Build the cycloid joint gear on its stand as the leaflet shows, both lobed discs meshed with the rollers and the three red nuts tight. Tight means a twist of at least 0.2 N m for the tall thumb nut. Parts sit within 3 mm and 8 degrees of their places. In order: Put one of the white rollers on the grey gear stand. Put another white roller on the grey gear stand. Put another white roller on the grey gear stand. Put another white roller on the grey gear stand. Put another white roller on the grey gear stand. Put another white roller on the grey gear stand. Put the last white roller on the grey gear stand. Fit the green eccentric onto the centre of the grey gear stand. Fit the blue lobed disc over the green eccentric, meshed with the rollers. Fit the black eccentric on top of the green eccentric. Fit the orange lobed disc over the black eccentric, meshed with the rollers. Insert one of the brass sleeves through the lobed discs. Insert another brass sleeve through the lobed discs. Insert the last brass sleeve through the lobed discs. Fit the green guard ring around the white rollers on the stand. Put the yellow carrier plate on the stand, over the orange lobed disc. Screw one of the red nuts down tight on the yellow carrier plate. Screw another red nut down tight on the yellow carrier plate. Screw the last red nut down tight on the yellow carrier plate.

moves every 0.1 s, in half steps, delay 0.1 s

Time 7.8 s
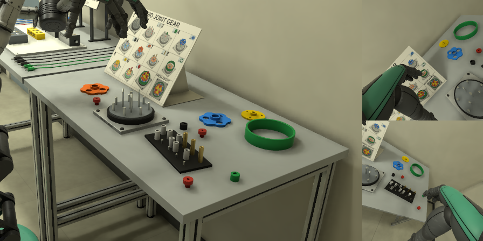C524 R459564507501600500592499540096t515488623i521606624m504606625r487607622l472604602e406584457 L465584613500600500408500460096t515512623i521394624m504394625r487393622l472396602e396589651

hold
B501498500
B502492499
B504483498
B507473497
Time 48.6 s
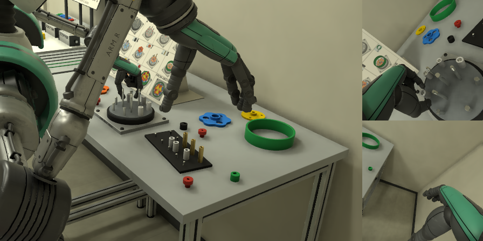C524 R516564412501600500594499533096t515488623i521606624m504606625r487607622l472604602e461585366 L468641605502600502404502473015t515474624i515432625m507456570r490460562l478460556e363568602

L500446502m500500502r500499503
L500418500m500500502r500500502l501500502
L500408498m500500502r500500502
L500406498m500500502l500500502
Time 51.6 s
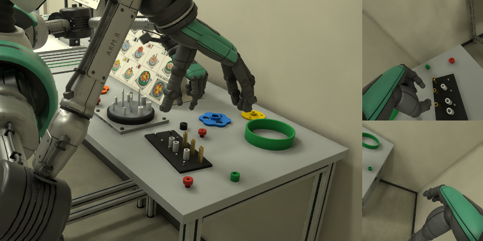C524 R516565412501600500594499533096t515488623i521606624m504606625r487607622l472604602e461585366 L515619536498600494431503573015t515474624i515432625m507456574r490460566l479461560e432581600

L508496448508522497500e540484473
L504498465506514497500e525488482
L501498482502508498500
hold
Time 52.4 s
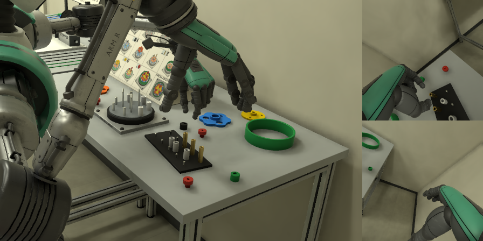C524 R516565412501600500594499533096t515488623i521606624m504606625r487607622l472604602e461585366 L517618526500600500442500582015t515474624i515432625m507456574r490460566l479461560e438579596

L498548502
L499580504
L501596504e494536503
L500584502e496528501
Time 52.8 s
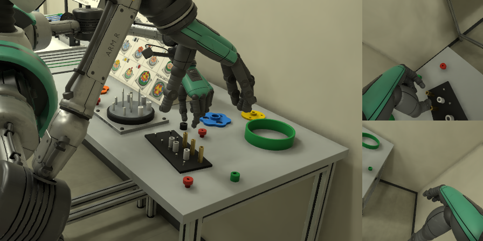C524 R516565412501600500594499533096t515488623i521606624m504606625r487607622l472604602e461585366 L517629526500600500442500582015t515474624i515432625m507456574r490460566l479461560e437584596

L500548500
hold
hold
hold
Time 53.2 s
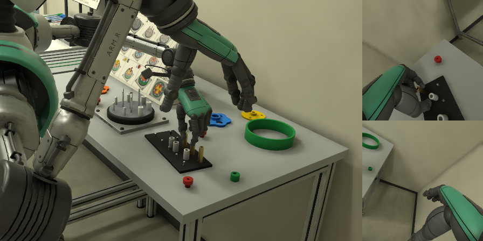C524 R516564412501600500594499533096t515488623i521606624m504606625r487607622l472604602e461585366 L517638526500600500442500582015t515474624i515432625m507456574r490460566l479461560e437586596

hold
L500522500
L500544500500498500500
L498550500
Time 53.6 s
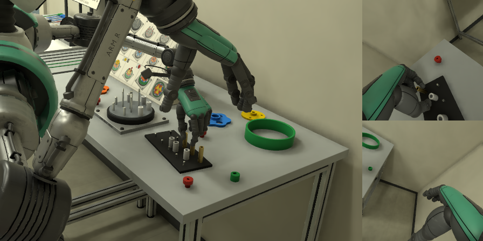C524 R516564412501600500594499533096t515488623i521606624m504606625r487607622l472604602e461585366 L517641526500600500442500582015t515474624i515432625m507456574r490460566l479461560e437588596

L500536500
L500520500
hold
hold
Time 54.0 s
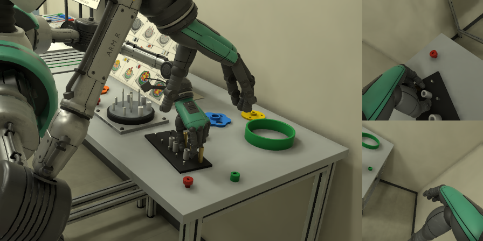C524 R516565412501600500594499533096t515488623i521606624m504606625r487607622l472604602e461585366 L517647526500600500442500581015t515474624i515432625m507456574r490460566l479461560e437591596

hold
Lt500496500i500504500
hold
Lt500496500i500504500
Lt500496500i500504500
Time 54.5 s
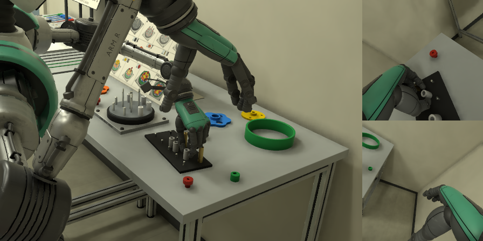C524 R516565412501600500594499533096t515488623i521606624m504606625r487607622l472604602e461585366 L517647526500600500442500581010t515471624i515435625m507456574r490460566l479461560e437591596

Li500504500
Lt500497500i500504500
Lt500497500i500504500
Lt500496500i501505500
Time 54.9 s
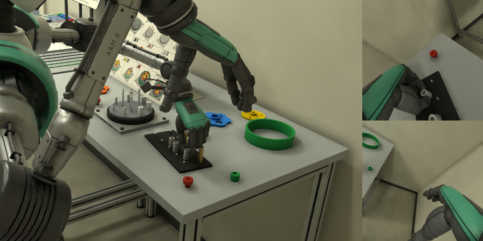C524 R516564412501600500594499533096t515488623i521606624m504606625r487607622l472604602e461585366 L517647526500600500442500581005t515468624i515439626m507456574r490460566l479461560e437591596

Lt500498499i501503499
Lt500493498i501507498m500500498r500500498l500499498
Lt501489496i501510496m500500497r500500497l501500497
Lm500500497l501500497
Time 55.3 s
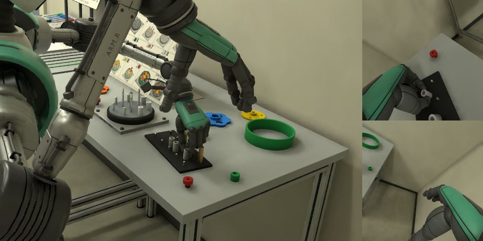C524 R516565412501600500594499533096t515488623i521606624m504606625r487607622l472604602e461585366 L517647526500600500442500581004t515467624i516441625m507456572r490460564l479461558e437591596

Lt501489497i502511497m500500497r500500497l501500497
Lm500500497r500500497
Lm500500497l500500498
Lm500500497r500500497l500500498
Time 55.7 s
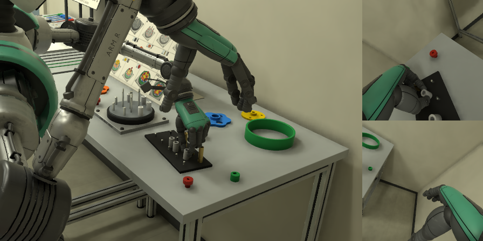C524 R516564412501600500594499533096t515488623i521606624m504606625r487607622l472604602e461585366 L517647526500600500442500581003t515467624i516441626m507456568r490460561l479461555e437591596

L500488500
L498468500m500500497r500499497l500499498
L488448512
L467438534500496500500m500500497l500499498e460470531
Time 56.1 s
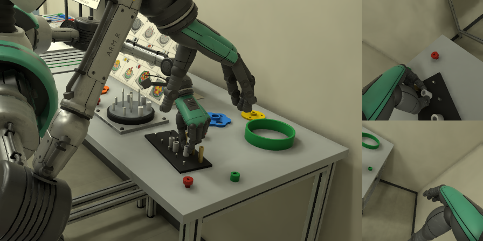C524 R516565412501600500594499533096t515488623i521606624m504606625r487607622l472604602e461585366 L516642527500600500442500581003t515467624i516441626m507456565r490459558l479460553e436589597

L444446558498492500500m500499498r499499498e432470545
L429464572500492500500
L420480580500492502500
L418486582500490502500t502489497r500498499l500499499
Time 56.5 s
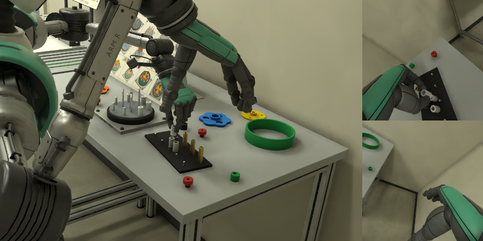C524 R516564412501600500594499533096t515488623i521606624m504606625r487607622l472604602e461585366 L503633540501600500437500578004t515467624i516441626m507455563r490458556l478459551e419584606

L420490582500490502500
L420490580500490502500
L420490580500490502500
L418490582498490502500
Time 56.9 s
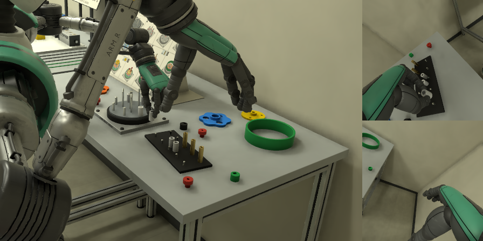C524 R516565412501600500594499533096t515488623i521606624m504606625r487607622l472604602e461585366 L486631556501600500431500573004t516466624i516441626m507455563r490457556l478458550e396583610

L418490582498490502500
L418490582500492502500
L420490582500492502500
L420492582500490502500e398488468
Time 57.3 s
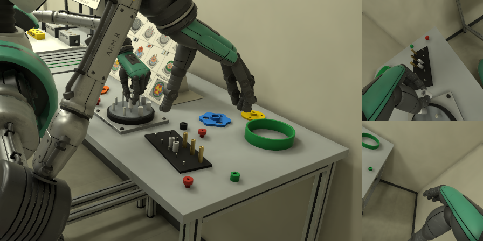C524 R516564412501600500594499533096t515488623i521606624m504606625r487607622l472604602e461585366 L470629572501600500427501568004t516466624i516441626m507455563r490457556l478458550e372579607

L429498572500492502500e416494467
L444506556500494502500e437498472
L464514538500496502500
L481520519
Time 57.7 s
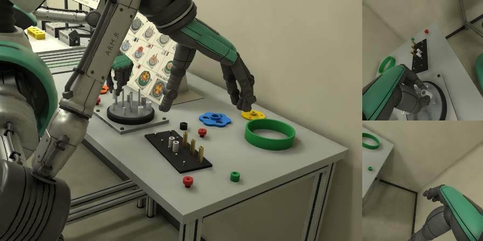C524 R516564412501600500594499533096t515488623i521606624m504606625r487607622l472604602e461585366 L458630584500600500424500564004t516466624i516441626m507455563r490457556l478458550e358578601

L493516507
hold
hold
L500500500
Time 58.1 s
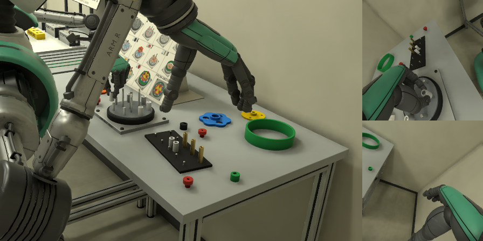C524 R516564412501600500594499533096t515488623i521606624m504606625r487607622l472604602e461585366 L457632585500600500423500564004t516466624i516441626m507455563r490457556l478458550e358578601

hold
L502502502498500498500
L505506503493498497500
L507508503493498495500
L509510503495500497500
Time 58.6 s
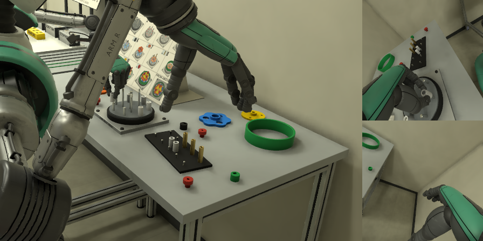C524 R516564412501600500594499533096t515488623i521606624m504606625r487607622l472604602e461585366 L458633585502600497423503564004t516466624i516441626m507455563r490457556l478458550e358578601

L504512501
L502512500
L498508500
hold
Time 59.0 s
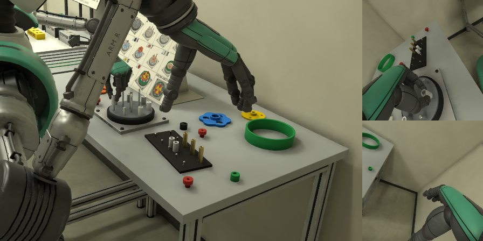C524 R516564412501600500594499533096t515488623i521606624m504606625r487607622l472604602e461585366 L459635585502600496423504564004t516466624i516441626m507455563r490457556l478458550e359578601

hold
hold
L500508500
L500516500
L498520500
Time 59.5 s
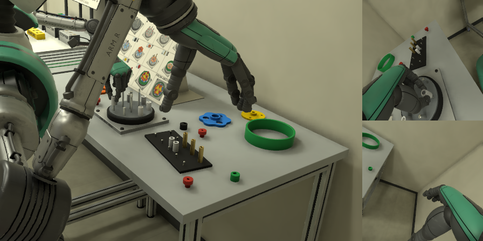C524 R516564412501600500594499533096t515488623i521606624m504606625r487607622l472604602e461585366 L458636585502600496423504564004t516466624i516441626m507455563r490457556l478458550e359578601

L498520500
L500516500
L500512500
L500506500
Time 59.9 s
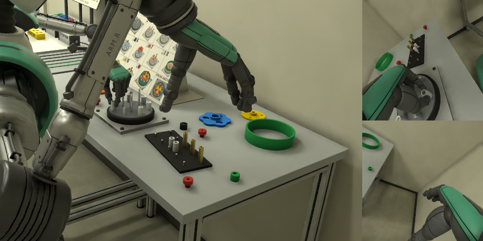C524 R516564412501600500594499533096t515488623i521606624m504606625r487607622l472604602e461585366 L458640585502600496423504564004t516466624i516441626m507455563r490457556l478458550e359578601

hold
hold
Lt501495499i501506498
Lt501500500i500501500
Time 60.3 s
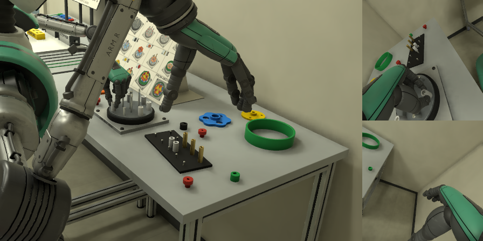C524 R516564412501600500594499533096t515488623i521606624m504606625r487607622l472604602e461585366 L458641585502600496423504564004t516466624i516441626m507455563r490457556l478458550e359578601

Lt500501500i500499500
Lt500501500i500498500
Lt500502500i500498500
Lt500502500i500497500
Lt499506500i499493500m500502503r500502504l501502502
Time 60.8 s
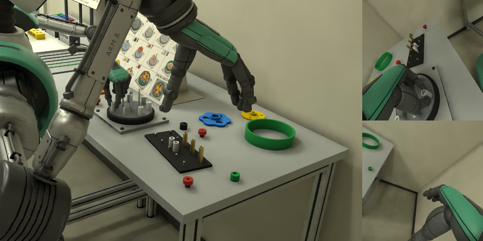C524 R516564412501600500594499533096t515488623i521606624m504606625r487607622l472604602e461585366 L458641585502600496423504564008t516469625i516438626m507455563r490457556l478458550e359578601

Lt499505500m500501503l500502505
Lm500501507r500502507l500501504
Lt500501500r500500504l500501506
Lm500502504r500500504
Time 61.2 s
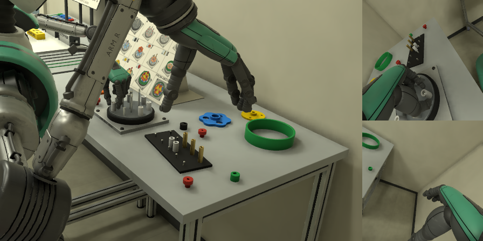C524 R516564412501600500594499533096t515488623i521606624m504606625r487607622l472604602e461585366 L458641585502600496423504564015t515474625i515432626m507457568r490459561l478460555e359578601

Lm499501503r500500502l501500504
L504486497500496500500m499500502r500500502l501500502
L511462490500490500500m500499503r500500502l501500502
L528456473500476502500m500499502l500500501
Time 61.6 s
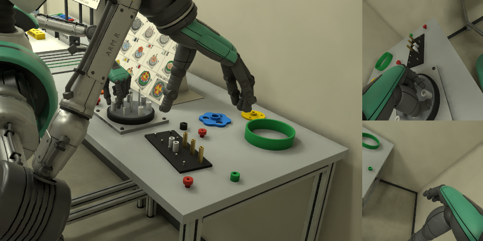C524 R516564412501600500594499533096t515488623i521606624m504606625r487607622l472604602e461585366 L459639585502600496422504563015t515474625i515432626m506458572r490459565l479461559e359578601

L553472451501458504500r500501501
L569492436500446502500
L576502431500442500500
L576506429500440500500
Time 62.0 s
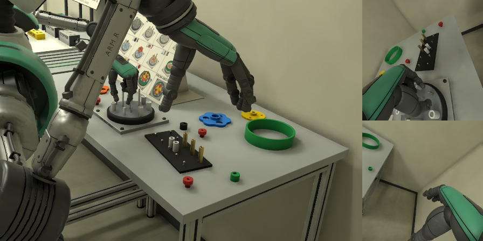C524 R516564412501600500594499533096t515488623i521606624m504606625r487607622l472604602e461585366 L469634576501600497407502537015t515474625i515431626m506457574r490460566l479461560e368578605

L576508429502438500500
L578508429502438500500
L580506428502436500500e658530511
L580506430502436500500e673526490
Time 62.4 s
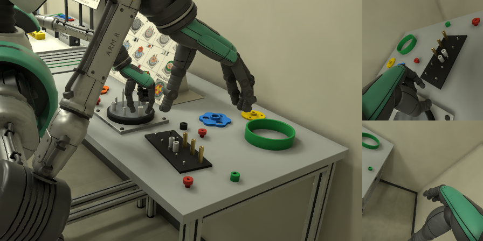C524 R516564412501600500594499533096t515488623i521606624m504606625r487607622l472604602e461585366 L485636561501600498400501495015t515474625i515431626m506457574r490460566l479461560e394585610

L580506430504436501500e679522469
L576508431502440502500
L570508434502444502500
L553506449502456502500
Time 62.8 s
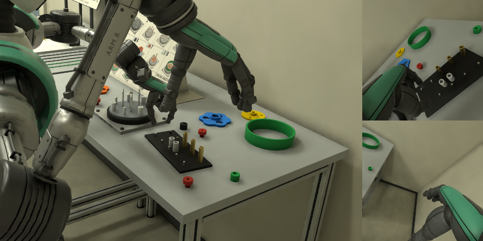C524 R516564412501600500594499533096t515488623i521606624m504606625r487607622l472604602e461584366 L501637548500600499411500454015t515474625i515431626m506457574r490460566l479461560e427589602

L526502474502476500500
L507500493
hold
hold
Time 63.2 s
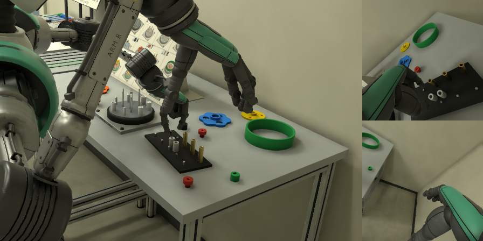C524 R516565412501600500594499533096t515488623i521606624m504606625r487607622l472604602e461585366 L506638543500600500419500441015t515474625i515431626m506457574r490460566l479461560e435590597

hold
L500522500
L498544500
L498550500
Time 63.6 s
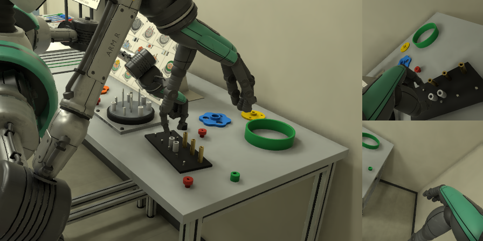C524 R516565411501600500594499533096t515488623i521606624m504606625r487607622l472604602e461585366 L506641543500600500419500441015t515474625i515431626m506457574r490460566l479461560e434592597

L498536502e500508498
L500518500500500500500
L500506500
hold
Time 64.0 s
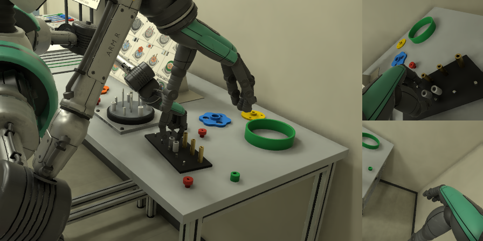C524 R516565412501600500594499533096t515488623i521606624m504606625r487607622l472604602e461585366 L506647543500600500419500441015t515474625i515431626m506457574r490460566l479461560e434594597

hold
Lt500497500i500505500
Lt500494500i500507500
Li500507500
Lt500495500i501508500
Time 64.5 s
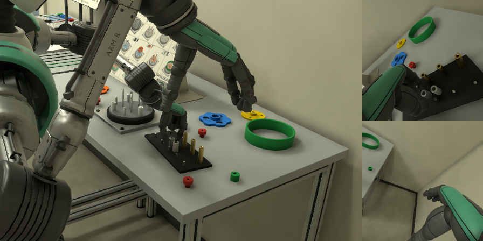C524 R516564412501600500594499533096t515488623i521606624m504606625r487607622l472604602e461585366 L506647543500600500419500441009t515471625i515437626m506457574r490460566l479461560e434594597

Lt500495500i501507500
Lt500498500i501504500
Lt500495498i501506497l500500499
Lt500491497i501510496m500500498r500500497l500500497
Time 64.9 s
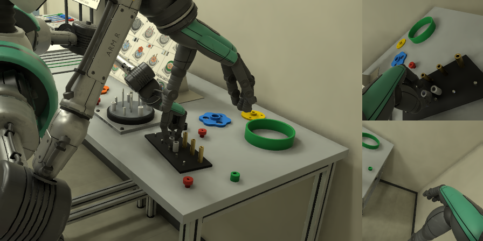C524 R516564412501600500594499533096t515488623i521606624m504606625r487607622l472604602e461585366 L506647543500600500419500441005t515469625i516441627m506457574r490460566l479461560e434594597

Lt501487496i501512495m500500497l501500497
L500500500m500500497r500500497
Lm500500497r500500497l501499497
Lt502488496m500500497
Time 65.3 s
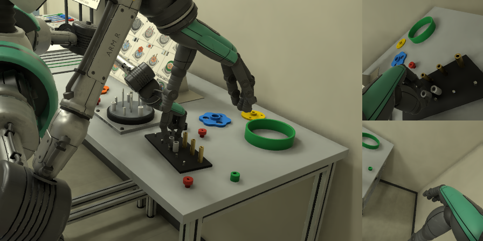C524 R516565412501600500594499533096t515488623i521606624m504606625r487607622l472604602e461585366 L506647543500600500419500441004t514468624i516442625m506457571r490460563l479461557e434594597

L500496500m500500497r500500497l500500498
L498478500m500500497r500500497l500500498
L495458507500502500500
L476446528500508500500m500500497r500499497l500499498
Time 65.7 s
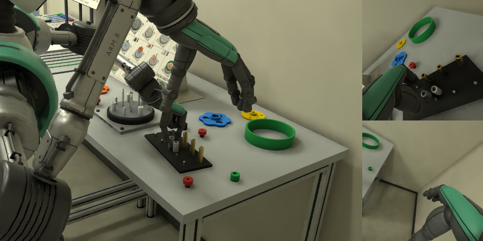C524 R516565412501600500594499533096t515488623i521606624m504606625r487607622l472604602e461585366 L506645543500600500419500441004t515468624i516442625m506456567r490460559l479460554e434592598

L454446552500514500500
L436450571500518500500m500500497l500499498
L430458580500522500500
L428462580500522502500t503489497m500499498r499499499l500499499
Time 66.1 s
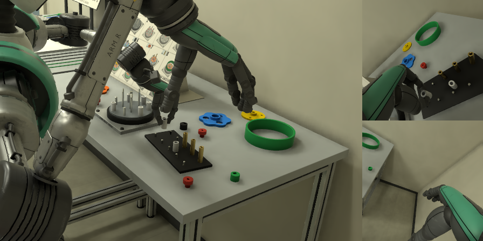C524 R516565412501600500594499533096t515488623i521606624m504606625r487607622l472604602e461585366 L496634554500600500414500450004t515468624i516442625m506456564r490459557l478459552e414587607

L430464580500522502500
L432464580500522500500
L430464580500522500500t501488497r500498499
L428462580500522500500
